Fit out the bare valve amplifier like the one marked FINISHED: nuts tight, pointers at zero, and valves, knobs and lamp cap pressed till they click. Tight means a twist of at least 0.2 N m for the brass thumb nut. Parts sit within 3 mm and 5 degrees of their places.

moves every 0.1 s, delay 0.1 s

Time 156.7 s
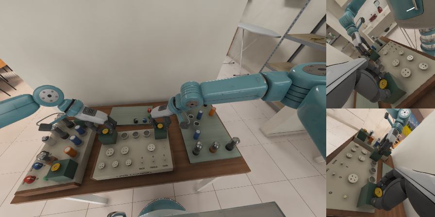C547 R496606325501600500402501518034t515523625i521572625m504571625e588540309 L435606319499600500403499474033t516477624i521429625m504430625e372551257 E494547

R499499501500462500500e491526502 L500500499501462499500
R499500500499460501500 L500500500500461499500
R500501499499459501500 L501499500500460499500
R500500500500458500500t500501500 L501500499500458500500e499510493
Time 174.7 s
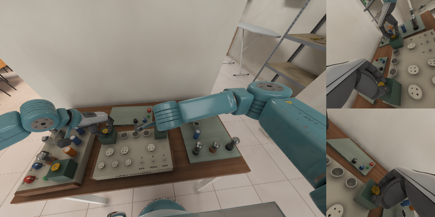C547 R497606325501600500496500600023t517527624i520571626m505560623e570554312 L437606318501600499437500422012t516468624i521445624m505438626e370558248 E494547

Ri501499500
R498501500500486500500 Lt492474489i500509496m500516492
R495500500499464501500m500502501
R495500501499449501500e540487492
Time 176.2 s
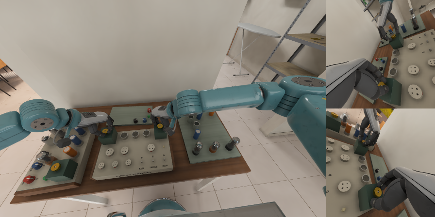C547 R495606325500600500425500566036t516521624i521572626m504572625e587548309 L436606317501600499437500422012t516468624i522445624m506437626e370558248 E494547

Rt499499501i500499500m500499500 Li499507497m499517491
R498500500t499504501i500494500m500495500
hold
R498500501t500506500i500494500m500495500
Rt500506500i500494500m500495500
Rt500506500i500494500m500495500
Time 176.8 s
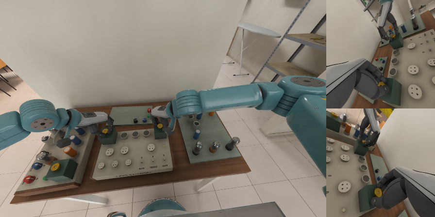C547 R495606325500600500425500566026t515526625i521566626m504567625e586548309 L436606317501600499437500422012t516468624i522445624m505437625e370558248 E494547

Rt500506500i500498500m500495500
Rt500500499m500495500
Rt501507498i500493498m500498499
R499501500t502519494i499486495m500495497
Rt502525492i499483494m500494496
Rm500494497
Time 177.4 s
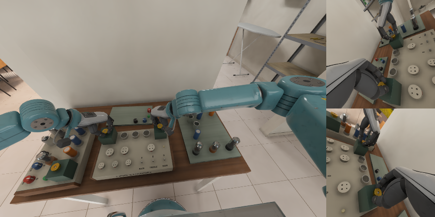C547 R495606325500600500425500566019t515529624i521563626m504562625e586548309 L436606317501600499437500422012t516468624i522445624m505437625e370558248 E494547

R499500500500504500500t503524492i499484495
R499500501500510500500t504524492i499483494m501494498 Li499506498m500518491
R499500501500514500500m501493498
R499500500500515500500t505525492
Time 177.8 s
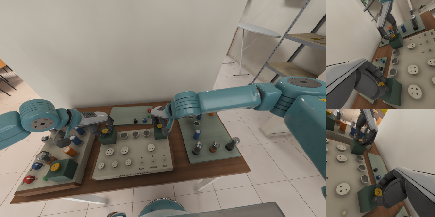C547 R495606325500600499434500575018t513529624i521563626m504562625e584550309 L436606317501600499437500422012t516468624i521445624m505438625e370558248 E494547

R500500500501516500500t505523493i499484495m500494498
R500500501501516499500m500493497
R500501501500516499500
R500501502500516500500t505523492i498484494m500491496
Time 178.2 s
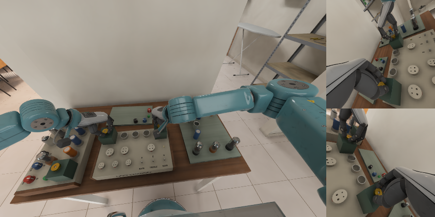C547 R495606325500600500450500587017t513530624i522562626m504563625e581551310 L437606317501600499437500422012t516468624i521445624m505437625e370558248 E494547

R500500502500516500500t507526490i498482493m501490496
R501500501500516499500t508529488i498481492m501489495e486500503
R501501501500516499500t509530488i498480492
R501501501500516499500
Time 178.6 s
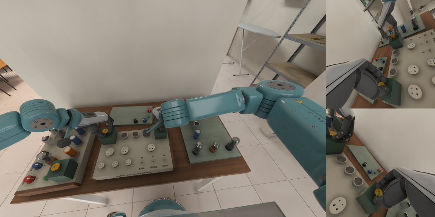C547 R495606325500600500473500596016t510531624i523561626m504564626e574553312 L437606317501600499437500422012t516468624i521445624m505437625e370558248 E494547

R501500502500514500500t511529488m500487495
R502500502500510499500
R500500501500499500500t515529488i497482492m500487494 L500500501500500500500
Lm500519490
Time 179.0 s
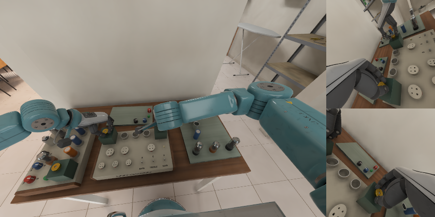C547 R494606325500600500485500599016t508531624i522560625m504564626e571555312 L437606317501600499437500422012t516468624i521445624m505437625e370558248 E494547

Rt516530488
hold
Rt517531488i500482493 L498500502i500501499m503520489
Rt506527488i500483493 L500500501500500500500
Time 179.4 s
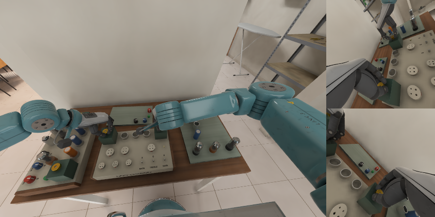C547 R494606325499600501481499598007t523539622i520558624m504563625e572555312 L437606317501600499437500423010t514468624i521449623m501438625e370558248 E494547

Rt493510495m501491497
Rt492508496i499485493m501491497
hold
Rt493509496i499485494 L501499500
Rt493510495i499484493m500490496
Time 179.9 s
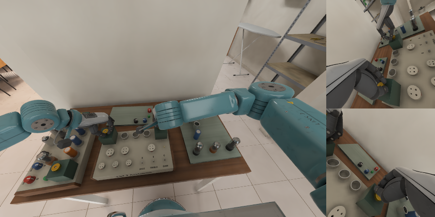C547 R494606326499600501482499598000t526551618i521555624m504560625e572555312 L438606317502600499437500423010t514468624i521448623m504437625e370558248 E494547

Rt493509495i499485494
R504500496m500489496
Rt493509494
L501499499
Rt494508493i499487494
Ri499488495
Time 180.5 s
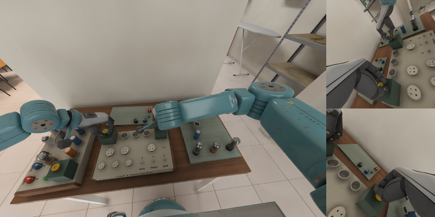C547 R494606326499600501482499598000t525550618i520554624m503559625e572554311 L438606316501600499437500423010t513468623i521449623m504437625e370558248 E494547

Rt495508493i499488495 Lt497475489i500500501
Ri500487495 Lt497484495m501513494
Rt495509495i501486494 Lt500497499i500500499m500503499
Rt495509496 Lt500502500i500499499m500499500
Rt495509497i502484493 Lt500502500i500498499m499498500
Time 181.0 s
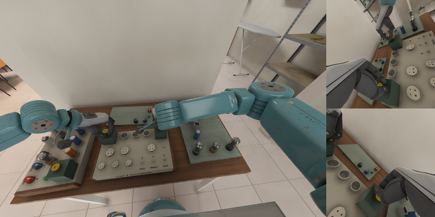C547 R493606326498600501482499598000t524550616i518555625m503559625e572554311 L438606316502600499436500423010t514468624i521449622m504437625e370558248 E494547

Lt499502500i500497501m500498500
Rt494510496 Lt499503500i500497501m500498500
Rt494510496i500483492 Lt499508500i500488502m500493500
Lt500510500i500485502m500492500
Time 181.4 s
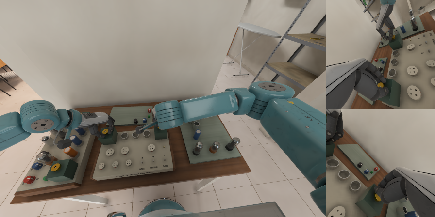C547 R494606326498600501482499598000t525551617i520556625m503559626e572554311 L438606316501600499437500423017t514471624i521445623m504434625e370558248 E494547

Ri500482492 Lt501507501i500486502m500495500
Rt494510496i502481492 Li500491501
Lt501500501
Lt501499500
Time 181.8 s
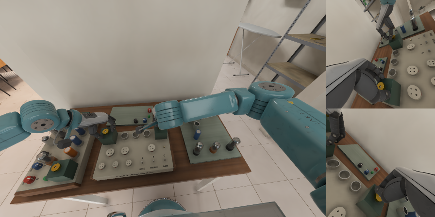C547 R493606326498600501482499598000t524552618i516556625m503559626e572554311 L438606316501600499437500423036t514480624i521430625m504428625e370558248 E494547

Rt495510495 L501500500500492501500
L499500501500474501500e504512500
L499500501500457501500
L499499501500448500500
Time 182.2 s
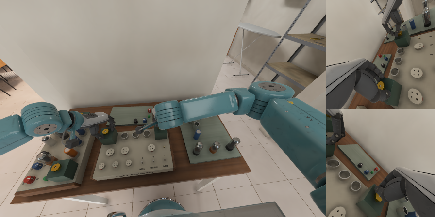C547 R494606326498600501482499598000t524552618i517556625m503559626e572554312 L437607317501600499465499406035t515478624i521429625m504428625e372562249 E494547

L500499501500450500500
L501499500501469501500
L502499499501488501500
hold
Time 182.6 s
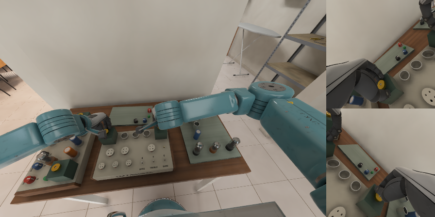C547 R493606326498600501482499598000t524552618i517556625m503559626e572554311 L437607317501600500511499401035t515478624i521429625m504428625e377569254 E494547

L501499499
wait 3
L502499498
hold
hold
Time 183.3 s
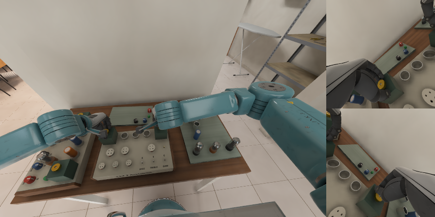C547 R493606326498600501482499598000t524552618i517556625m503559626e572554311 L437607317501600500512499401035t515478624i521429625m504428625e377569255 E494547

hold
L498498501500501501500t500497500i500503500m500503500
L494498503t500495500i500504500m500505500
L495498503500500501500i500504500m500505500
Lt500496500i500504500m500505500
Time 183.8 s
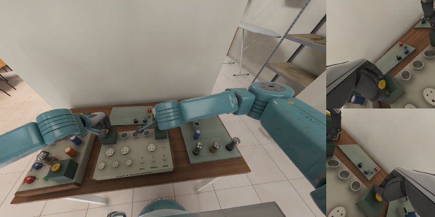C547 R493606326498600501482499598000t524552618i517556625m503559626e572554311 L436606318500600500511500401031t515476624i521431625m504430625e377569255 E494547

Lt500496500i500504500m500505500
Lt500496500i500504500m500505500
Lt500501500i500504500m500505500
Li500499500m500505500
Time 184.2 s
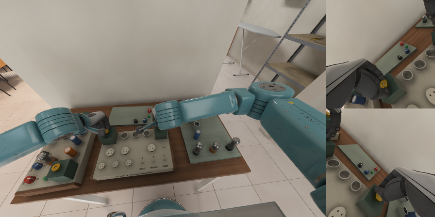C547 R493606326498600501482499598000t524552618i517556625m503559626e572554311 L435606318500600499511499401022t515473625i521435625m504436625e377568255 E494547

Li500499500m500505500
Lt501488497i500507498m500503498
Lt502479494i499513496m500505497
L501500498500504500500t501485496i500509497m500503497
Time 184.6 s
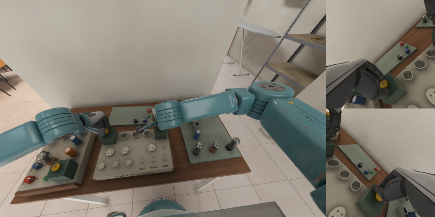C547 R494606326498600501482499598000t524552618i517556625m503559626e572554311 L435606318500600499511499401019t515472624i521436625m504439625e377568255 E494547

L501499499500510500500t501484496i499510497m500505498
L501499499500514500500t502481494i499512496m501506497
L501499499501515500500t501480494i499514496
L501499499501515500500t501479493i500515495m501507497
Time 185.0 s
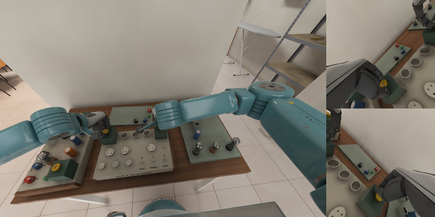C547 R493606326498600501482499598000t524552618i517556625m503559626e572554311 L435606318500600500494500400017t517470624i521436625m504440624e374566251 E494547

L501499499500516500500
L502499500500516500500t499477492i499517494
L502499500500516500500t498475490i498518493m500508497
L502499499500516500500t497473489i498520492
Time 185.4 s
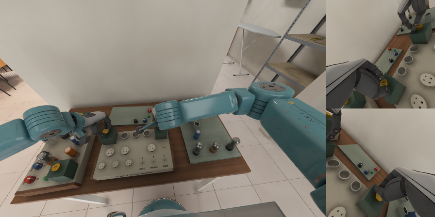C547 R494606326498600501482499598000t524552618i517556625m503559626e572554311 L435606318500600500472500404016t520470624i521437625m504441624e372563248 E494547

L502499499500516500500
L502499499500514500500t495473489
L502499499500510500500
L502499499500507500500
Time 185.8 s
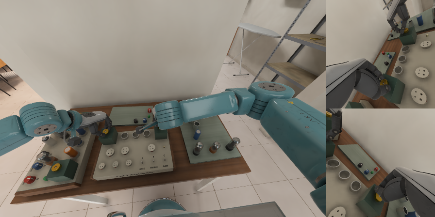C547 R494606326498600501482499598000t524552618i517556625m503559626e572554311 L435606318500600500455499410015t522469624i520436625m503442624e371561247 E494547

L502499499500506500500t491474489
L502499499500506500500
L502499499500506500500
L502499499500506500500t489474489
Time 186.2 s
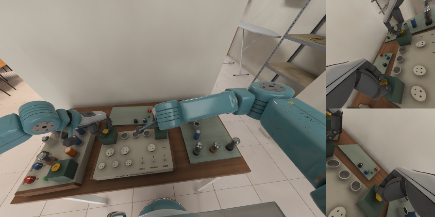C547 R494606326498600501482499598000t524552618i517556625m503559626e572554311 L435606318500600500449500414015t522469624i520436625m503442624e371561247 E494547

L502499499500506500500
R501499499500500500500 L501499499500499500500
Lt487474489
Rt495511494i503480491m501489495
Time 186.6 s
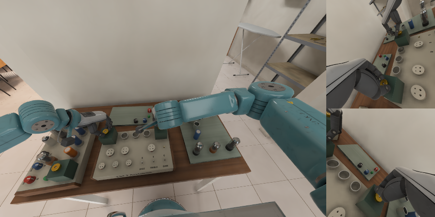C547 R493606327498600501482498598000t524552618i516556625m503558625e572554312 L435606318500600499447500415015t521469624i520436625m503442624e371561247 E494547

R502500497
Lt487473489m502506497
R500500497t494512494 Lt492478492i500517494m501505498
R498499500500500500500 Lt495492498i501507498m501502499
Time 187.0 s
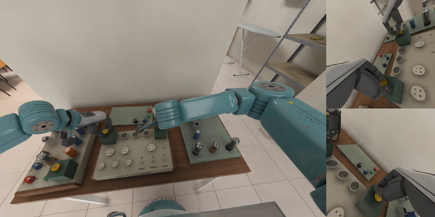C547 R493606327498600501482498598000t526551619i521556625m503557625e572554312 L435606318500600499448500415016t520470624i520436625m503441625e370561247 E494547

R496498503501501501500t495512494i498480491 Lt501500500i500499500m499500500
Rt494504498i499487494m501496497 Lt500501500m500499500
R498498500t491486504i499503499m500509501 Lt499501500i499498500m500498500
Rt489472506i499513500m500513502 L501500499500501500500t499502500i500498500m500498500
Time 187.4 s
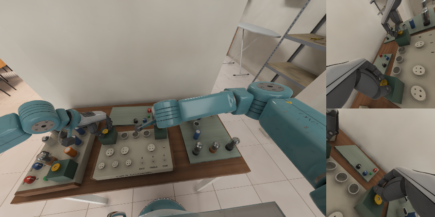C547 R493605328497600502484497599000t527550619i523556625m504554623e571555312 L435606318500600500447500415019t522471624i520434625m503440625e370561247 E494547

Rt489472505i500516500m500518502 L500500500t498505500i500495500m500494500
Rt493477503i500514501 Lt496509500i501492500m501488500
Rt493481502 Lt495506500i501495500m501488500
Rt494487500i499502500 Lm501493500
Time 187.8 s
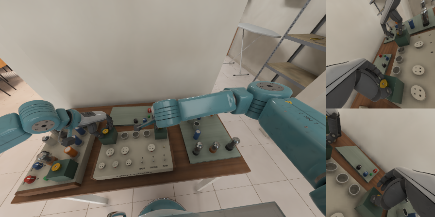C547 R492605328497600502484497599036t517521624i522572626m504572625e571554312 L435606319500600500447500415036t518478624i520427625m503428625e370561247 E494547

Rt495492500 Li501500500m501499500
Rt499501500 Lt499500500
Rt501505500 Lt499500500m500501500
Rt502506500
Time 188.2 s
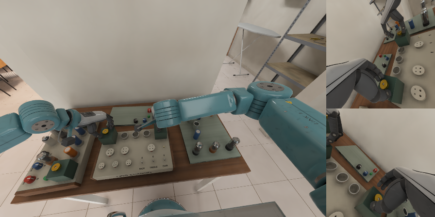C547 R492605328497600502483497599041t513516624i521572625m504573625e571554312 L435606319500600500447500415037t516479624i521427625m504427625e370561247 E494547

hold
Rt501503500 L500496500
Rt501503500 L500490500t500503500i500497500m500497500
Rt501503500 L500480500t500504500i500496500m500496500
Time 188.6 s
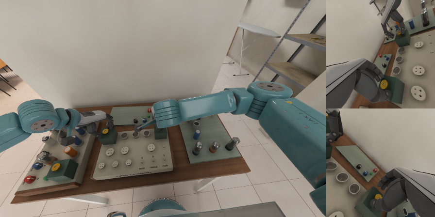C547 R492605328497600502483497599038t515520624i521572625m504573625e571554312 L435605319500600500447500415037t516479624i521427625m504427625e370560247 E494547

L500472500
L500467500
L500467500
Rt500502500 L500474500500500500500
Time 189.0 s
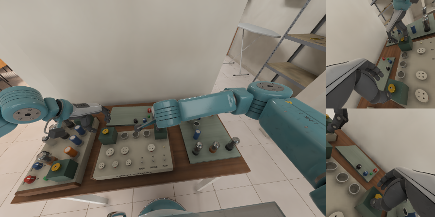C547 R492605328497600502483497599037t516521624i521572625m504573625e571554312 L435591318500600500447500415044t515483624i521423625m504423625e370556249 E494547

L501483500
L501492499
L500497500
R500497500
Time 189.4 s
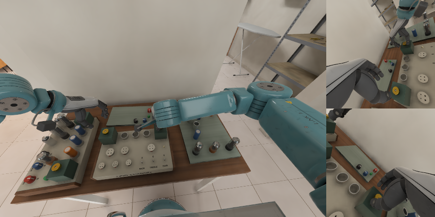C547 R492605328497600502483497599037t516521625i521572625m504573625e571554312 L435587318500600500447500415044t515483624i521423625m504423625e370555250 E494547

R500492500t499500500i500502500m500502500
R500483500t499497500i500505500m500504500
R500475500499500499500t500496500
R500468500t500496500
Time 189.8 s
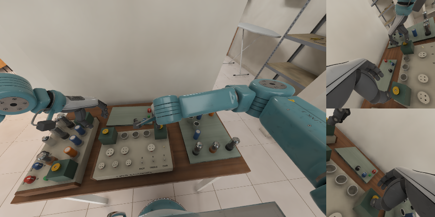C547 R492600328497600502483497599040t515520625i521575625m504575625e571553312 L435587318500600500447500415044t515483624i521423625m504423625e370555250 E494547

R500466500499500499500e497478503
R500473499499500499500
R500481499
R500491500
